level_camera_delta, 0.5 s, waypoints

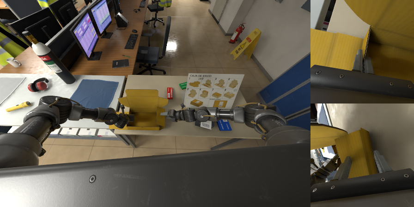R 73 729 359, -69 66 30, 68 73 -2, 58. L -208 777 382, 1 82 57, 100 0 -1, 2. Base. Head -4 57. Camera 813, 0 84 54, 100 0 0

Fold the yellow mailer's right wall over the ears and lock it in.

R448494502504503471500 L499510499500500500498 B500500500
